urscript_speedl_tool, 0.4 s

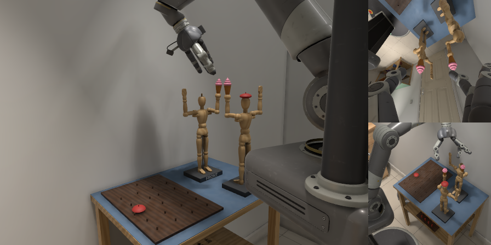R 98 -23 986, 55 84 3, 1 -4 100, 105, tips 0 -70 176, 30 122 159, 0 59 178, -30 125 156. Camera 454, -1 19 98, 100 3 0

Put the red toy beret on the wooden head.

speedl(in_tool([0.153, -0.176, 0.003, -0.25, 0.25, -0.45]), a=5)
rq_move(128)
set_thumb([0.000, 0.024, 0.000])
set_index([0.000, 0.000, 0.000])
set_middle([0.000, -0.036, -0.024])
set_ring([0.000, 0.000, 0.000])
